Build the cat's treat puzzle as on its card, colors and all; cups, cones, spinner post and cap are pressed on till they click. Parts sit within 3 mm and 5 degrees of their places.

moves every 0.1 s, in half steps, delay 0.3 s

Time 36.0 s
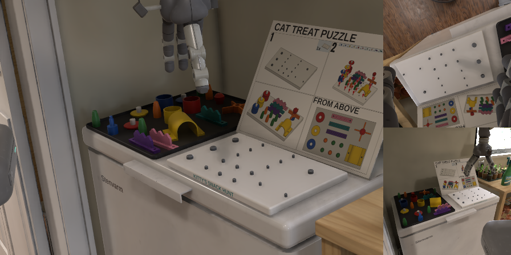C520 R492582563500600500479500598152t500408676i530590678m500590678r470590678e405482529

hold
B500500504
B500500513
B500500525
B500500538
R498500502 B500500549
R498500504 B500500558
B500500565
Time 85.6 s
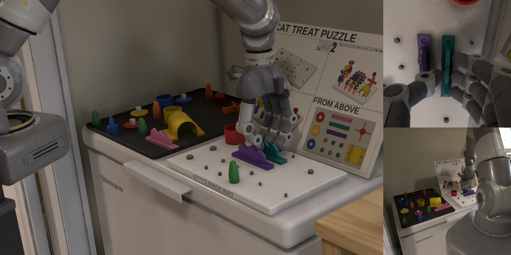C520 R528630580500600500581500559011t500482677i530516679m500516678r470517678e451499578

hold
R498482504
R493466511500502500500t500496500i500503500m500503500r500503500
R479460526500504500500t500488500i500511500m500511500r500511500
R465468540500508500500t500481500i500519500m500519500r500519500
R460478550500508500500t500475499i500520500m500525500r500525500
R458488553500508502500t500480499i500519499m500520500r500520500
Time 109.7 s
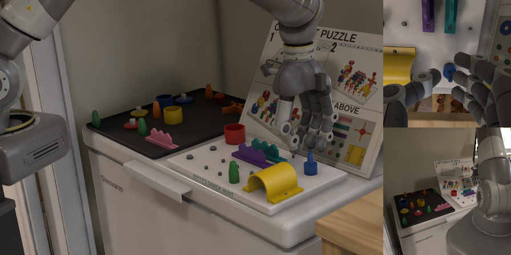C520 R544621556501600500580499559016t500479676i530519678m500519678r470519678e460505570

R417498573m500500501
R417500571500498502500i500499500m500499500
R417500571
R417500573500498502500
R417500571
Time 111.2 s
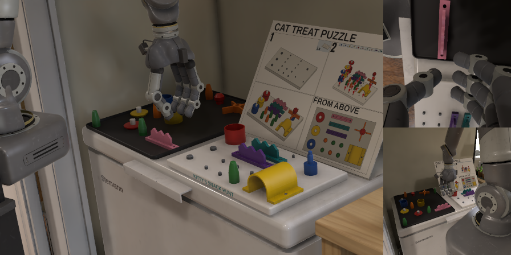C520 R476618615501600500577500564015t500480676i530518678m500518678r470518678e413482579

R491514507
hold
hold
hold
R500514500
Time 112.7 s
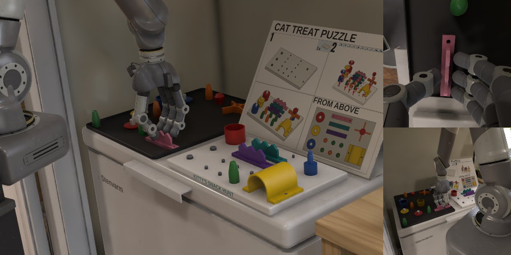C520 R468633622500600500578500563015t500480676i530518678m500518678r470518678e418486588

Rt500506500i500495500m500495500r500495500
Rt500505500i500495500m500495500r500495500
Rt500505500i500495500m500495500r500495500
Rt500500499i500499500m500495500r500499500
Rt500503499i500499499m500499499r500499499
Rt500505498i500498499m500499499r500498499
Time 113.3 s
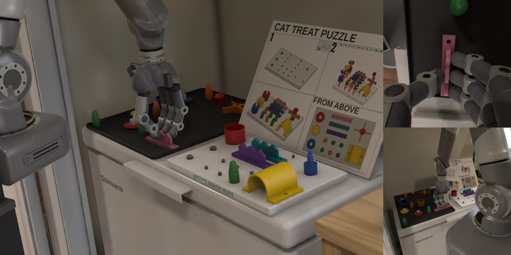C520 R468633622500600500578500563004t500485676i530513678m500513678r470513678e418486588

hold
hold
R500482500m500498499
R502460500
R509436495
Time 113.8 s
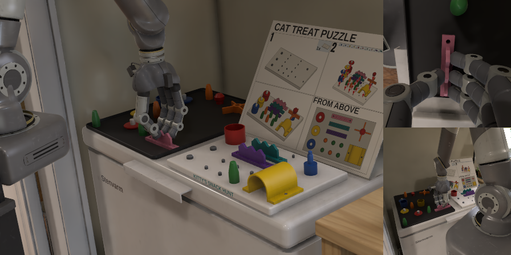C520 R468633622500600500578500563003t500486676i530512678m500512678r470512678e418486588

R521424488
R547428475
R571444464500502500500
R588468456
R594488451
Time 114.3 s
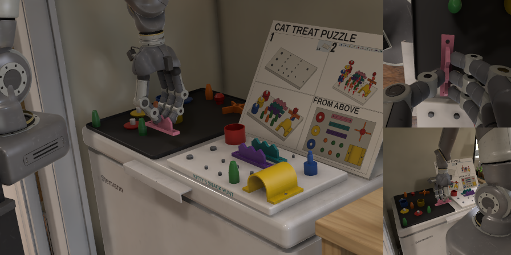C520 R470621620500600500578500563002t500486676i530512678m500512678r470512678e412482581

R594498451498502500500
R594500451
R595500449500502500500
R595500449
R594500451
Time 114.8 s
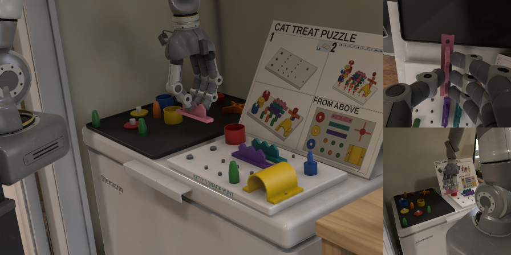C520 R493613608500600500579500561002t500486676i530512678m500512678r470512678e419484580

R594502451500502498500
R594510451
R590520452
R571538462500502498500
R549552474
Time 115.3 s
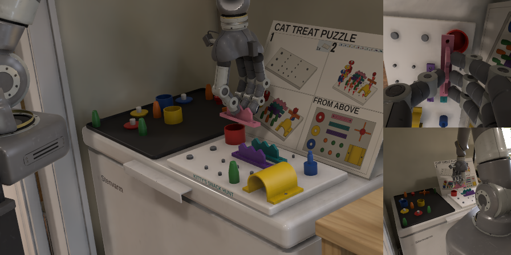C520 R519613595499600500580501560002t500486676i530512678m500512678r470512678e437491583

R526550487
R508538497
R498520500
hold
hold
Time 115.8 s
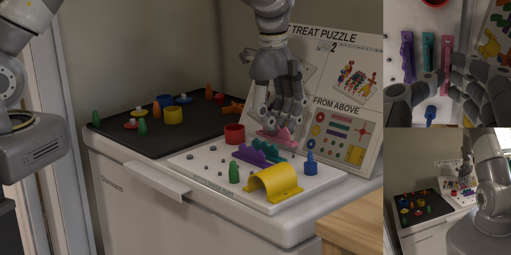C520 R536623585499600500580501560002t500486676i530512678m500512678r470512678e453502583

hold
R500502502
R502506500500502500500
R502508500
R500508500
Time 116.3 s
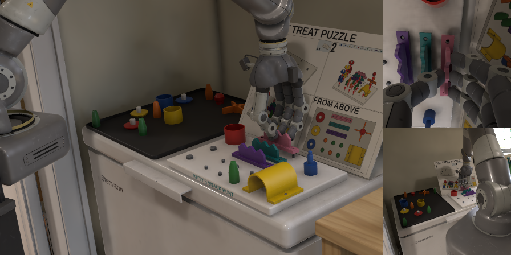C520 R536626585500600500580500560002t500486676i530512678m500512678r470512678e453503583

R498508500
R498508500
R498508500
R498506500
R498504500
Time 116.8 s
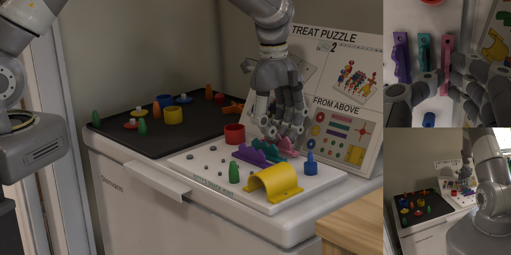C520 R536628585500600500581500559002t500486676i530512678m500512678r470512678e454504583

hold
R500502500
hold
hold
Rt500503499m500499500
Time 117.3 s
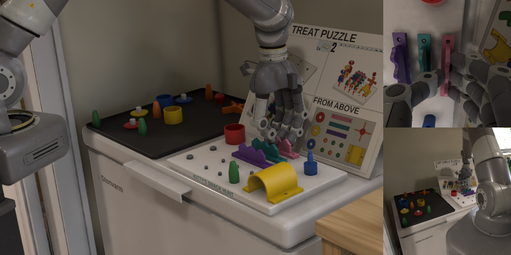C520 R536629585500600500581500559002t500486676i530512678m500512678r470512678e455504583

Rt500501500i500499500r500499500
Rt500499500i500501500m500501500r500501500
Rt500498500i500502500m500502500r500502500
Rt500497500i500504500m500504500r500504500
Rt500497500
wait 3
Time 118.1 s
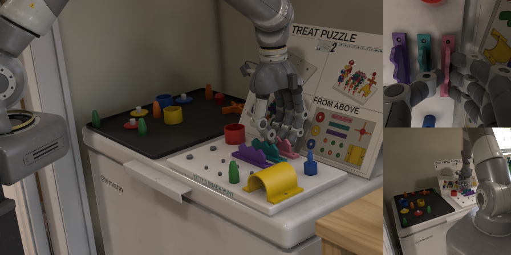C520 R536630585500600500581500559006t500484676i530514678m500514678r470514678e455504583

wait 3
R498482504
R491464511498500500500t500497500i500503500m500503500r500503500
R472460533496500498500t500492500i500508500m500508500r500508500
R451466555495500495500m500507500
R437478573493500495500
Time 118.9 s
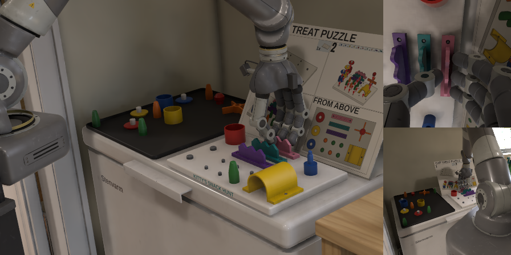C520 R536628586500600500581500559011t500482676i530516679m500516678r470516679e454503583

R430490580493500495500
R428498582492500497500
R430500582492500497500
R432500585493498495500
R435500589493498495500
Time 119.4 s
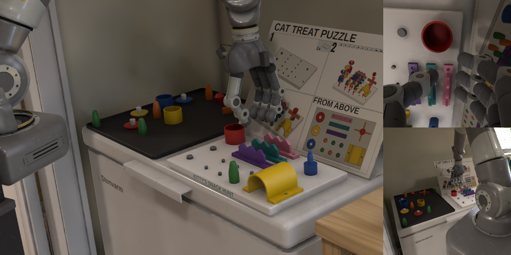C520 R523621601504600495581499559025t500474676i530524679m500523678r470524679e440495589

R447498594493500495500
R460500600493500495500
R490502602493500495500
R521502599493500495500
R552502587493500495500
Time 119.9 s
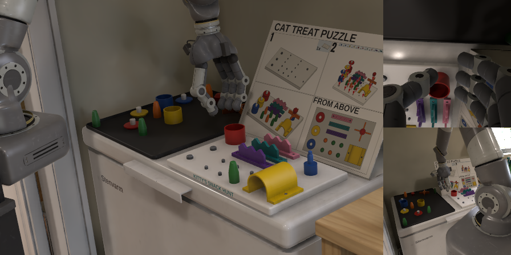C520 R505620625509599488581499559026t500474676i530524679m500523678r470524679e427493599

R574502571493500495500
R581502548495500495500
R576504525496500496500
R552504500498498496500
R528506483498498496500
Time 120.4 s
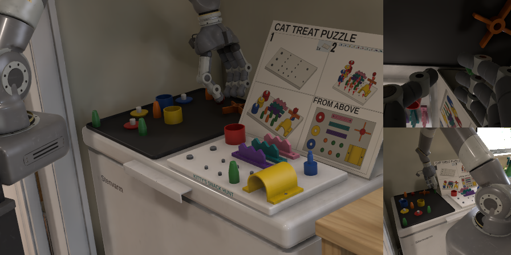C520 R513621649514597480581501559026t500474676i530524679m500523678r470524679e431505616

R510504483
R503500494
hold
hold
R498512500
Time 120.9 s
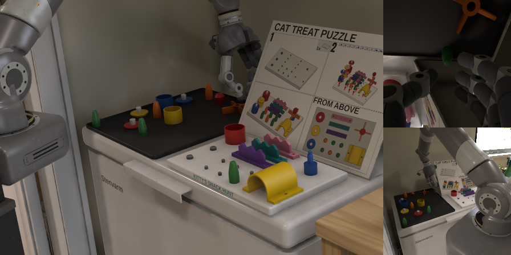C520 R525622650516596478581500559026t500474676i530524679m500523678r470524679e438513619

R498526502e501512512
R500536502e502518514
R500538502
R500532498
R500522498
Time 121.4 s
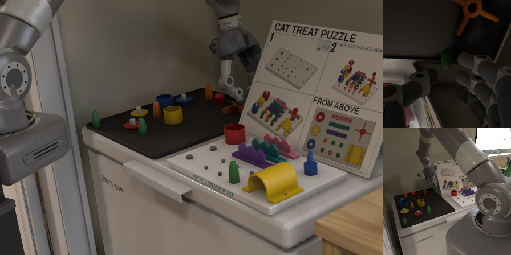C520 R525626651516596478580500559026t500474676i530524679m500523678r470524679e438514621

R500512498
hold
R500500500
Rt500506500i500495500m500495500r500494500
Ri500494500m500494500
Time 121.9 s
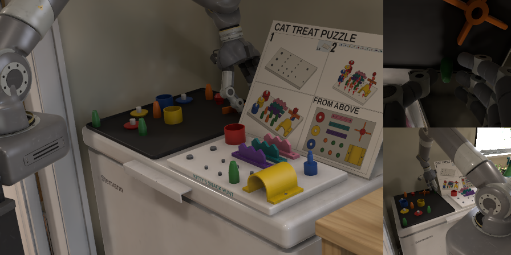C520 R525632650517596478580500559026t500474676i530524679m500523678r470524679e439517623

Rt500506499i500494499r500494499
Rt500506499i500494499m500494499r500494499
Rt500504499i500498499m500498499r500497499
Rt500506498i500498499m500497499r500497499
Rt500507497i500497499m500496498r500497499
Rr500498499
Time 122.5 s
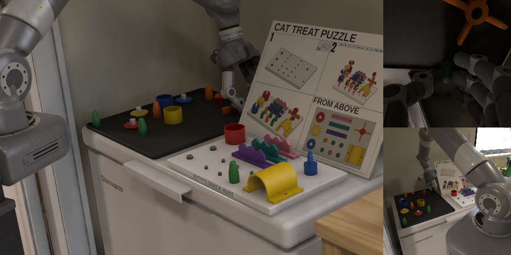C520 R525632650517596478580500559014t500480676i530517678m500518678r470517678e439517623

Rm500494498r500498499
hold
Rr500499500
R498498500
R496482500t500504499m500493498
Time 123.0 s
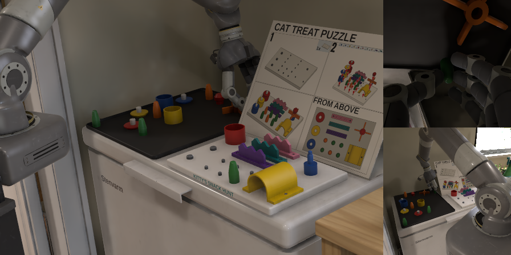C520 R525632650517596478580500559012t500483675i530514677m500519678r470513677e439517623

R490464497500498500500
R465454492500486500500
R435456486500472500500
R414468482500466500500
R404486479498466502500
R402496475498464502500
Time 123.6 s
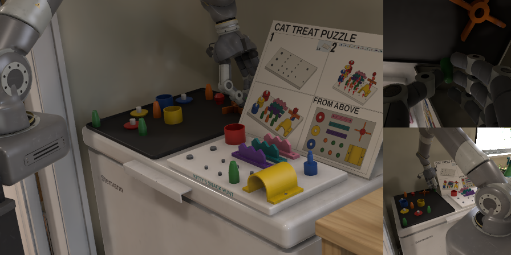C520 R522626650518596479578500563012t500483675i530514677m500518678r470512677e435511620

R403498469500464502500
R415498448500464500500
R434500428498464500500
R464500413498466502500
R491500402500466502500
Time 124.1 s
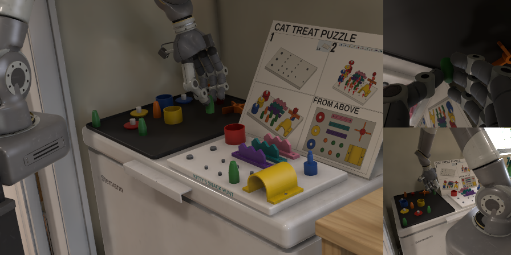C520 R496621643524596486552499585012t500483675i530514677m500518678r470512677e418493606

R516500397500470502500
R530500399498476502500
R540500402498486502500
R545500405
R548500403
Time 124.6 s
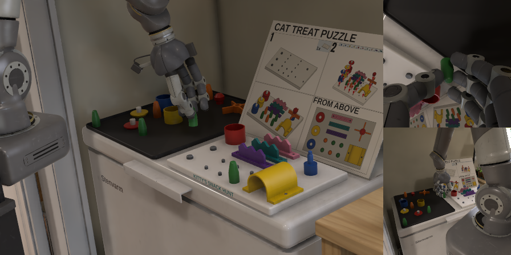C520 R488621619527596495521499598012t500483675i530513677m500518678r470512677e412484586

R550500403
R550500403
R550500403
R550500403
R549500405
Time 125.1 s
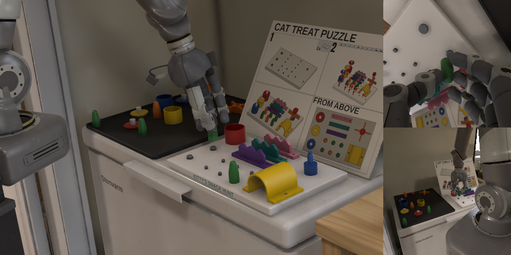C520 R501621593527596496515500599012t500483675i530513677m500518678r470512677e417483577

R544504413
R539508424
R528512447
R516514468
R506510487
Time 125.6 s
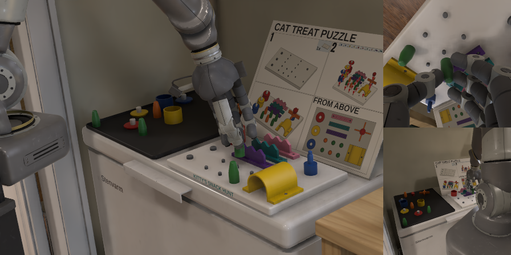C520 R514622567526596496515500599012t500483675i530513677m500518678r470512677e426485570

hold
hold
R500504500i500499500m500492497
R500508498
R500510498
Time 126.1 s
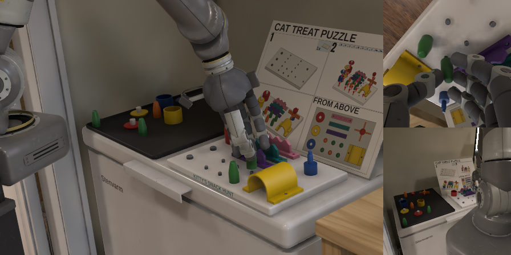C520 R518625558527596496515500599012t500483675i530513677m500518678r470512677e432487567

R498510498
R498510498
R500510496
R500508496
R500506496
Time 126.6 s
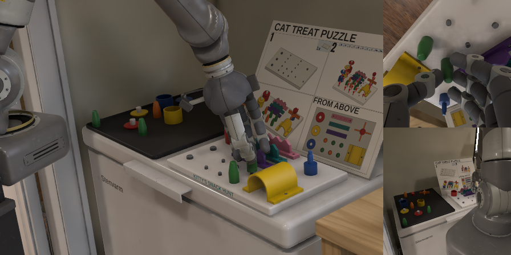C520 R518627558527596495515500599011t500483675i530513677m500518678r470512677e433487567

R498506498
hold
hold
R500506498t500507498i500499500m500492498r500499500
R500508496t500512495i500496498m500489496r500496498
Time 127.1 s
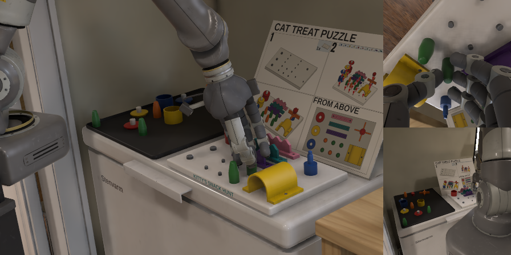C520 R518628557527596496515500599011t500483675i530513677m500518677r470512677e434488567

R499512494t500515494i500495498m500487496r500494498
R498516496t500513495
R498518496500500500500
R498522498t500510496m500487497r500499500
R500522498t500512495m500488497r500501500
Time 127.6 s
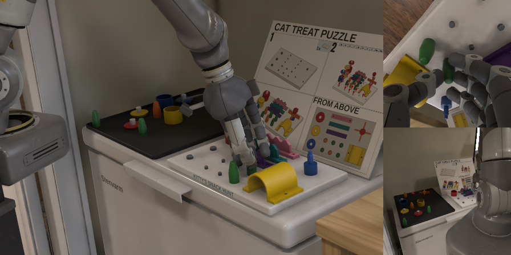C520 R518628557527596496515500599010t500485674i530510675m500519677r470509675e435488567

R500522498t500511496i500501501m500489498
R500522498t500510496
Rt500510496
hold
hold
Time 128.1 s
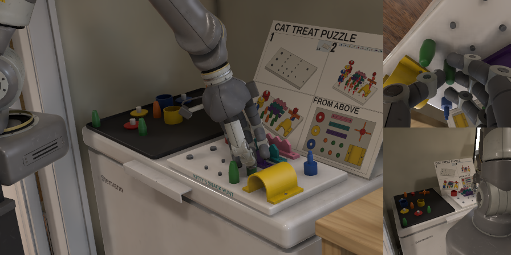C520 R518629556528596496515499599011t500487674i530508675m500521677r470507675e435488566

R500510500
R500500502
R500496502
R500494500t500511495i500499499m500486496
R502494500
Rt500510496m500487496r500500501
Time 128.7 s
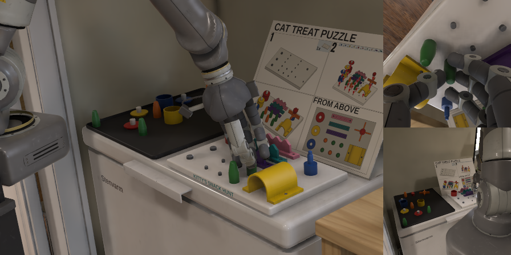C520 R518629556527596496515500599011t500487674i530509676m500522679r470508675e434488566

Rt500509497i500501501r500501501
Rt500508497m500488497
Rt500506497m500491497
R502498502t500502499i500499499m500497499
R502500502t500499500i500500499m500501500
Rt500498500i500501499m500502500r500502500
Rt500497500i500504500m500504500r500504500
Rt500496499i500505500m500505499r500505500
Rt500493500i500509502m500502499r500509501
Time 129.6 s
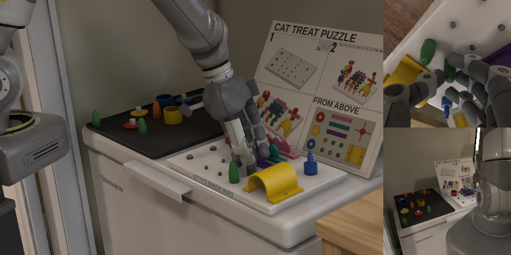C520 R518628556527596496515500599013t500486675i530508675m500522679r470508676e434488567

Ri500509502m500498499r500509502
Rt500495501i500507502m500496499r500508502
R498498502t500497501i500504501
R495484505500498500500i500503501m500498500
R490468513500496502500t500497501i500503501m500501500r500503501
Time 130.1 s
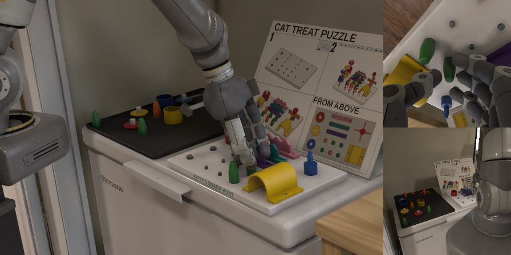C520 R518628557527596496515500599023t500479675i530517676m500526679r470517676e434488567

R472466535502490504500m500501500
R455472559501484506500r500502500
R445482574499480508500i500501500
R440492582499478508500i500501500
R436500585501478508500
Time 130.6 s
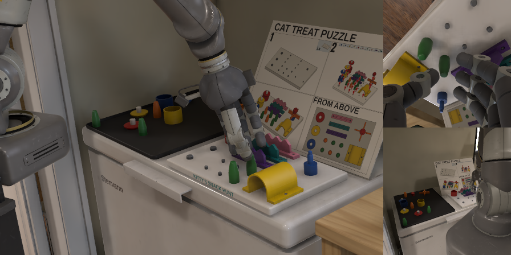C520 R515623561526596497511500599024t500475676i530522678m500523678r470523678e428485567

R436500585501478508500
R436500585499478510500
R438500585499478510500
R438500585499478510500
R436500585499476510500
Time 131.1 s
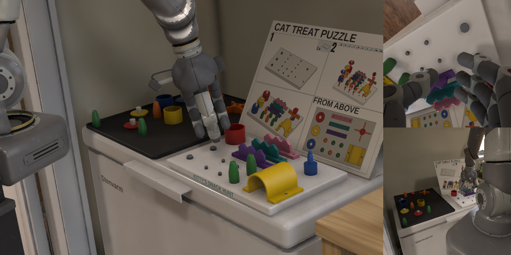C520 R498620583520598502491500600025t500475676i530523678m500524678r470523678e417482569

R436500585499476508500
R438500585499478508500
R438500585499478510500
R438502585499478510500
R438502585497478508500
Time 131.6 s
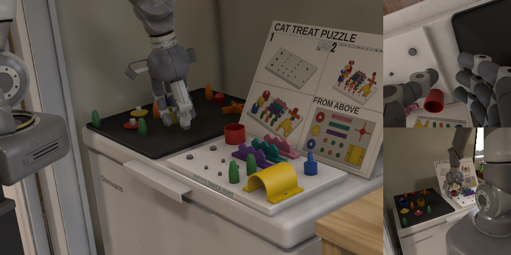C520 R481620607512599503469501595025t500475676i530523678m500524678r470523678e412481572

R438500585497478508500
R440500580497478508500
R450502569497482506500
R464506550500488504500
R478508532500492504500
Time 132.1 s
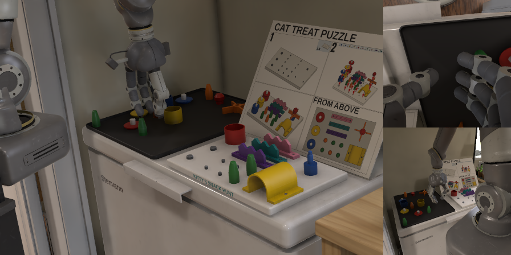C520 R463621630504600501450501586025t500475676i530523678m500524678r470523678e412482578

R490504513
hold
hold
hold
hold
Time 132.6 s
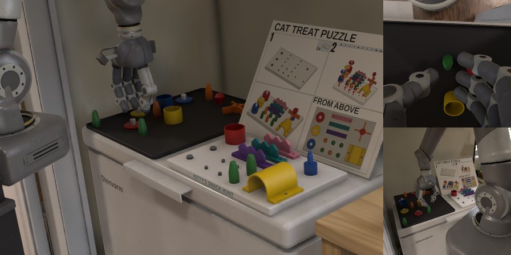C520 R454622642500600499441501581025t500475676i530523678m500524678r470523678e414484584

hold
R500512500
R500526502
R500536502
R500538502
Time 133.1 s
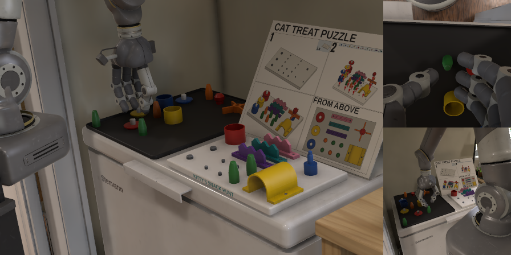C520 R454622642500600500441500581025t500475676i530523678m500524678r470523678e414484584

R500532500
R500522500
R500512500
hold
hold
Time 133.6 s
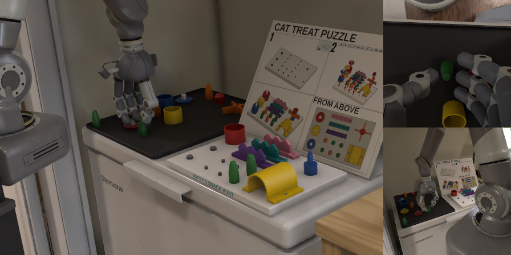C520 R454631643500600499441500581025t500475676i530523678m500524678r470523678e418486589

Rt500504500i500496500m500496500r500496500
Rt500505500i500495500m500495500
Rt500505500i500495500m500495500r500496500
Rt500505500i500495500m500495500r500495500
Rt500505500i500495500m500495500
Rr500495500
